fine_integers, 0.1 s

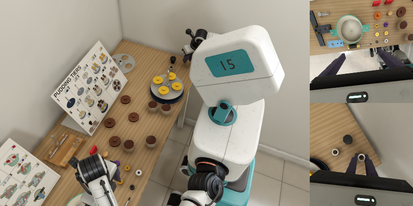R 352 -592 52, 26 -22 -94, -65 -76 0, 26. L 346 379 262, 0 0 -100, 0 -100 0, 128. Base. Camera 110 541 1123, 22 -55 -80, -92 -38 1
35200,-59218,5247,27940,-10387,4937,2619,34597,37893,26163,-31415,2,5,12800,0,0,0

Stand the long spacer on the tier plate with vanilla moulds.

35619,-56859,8188,27969,-10335,4954,50,34590,37921,26147,-31419,2,2,12800,-8,-3,-2
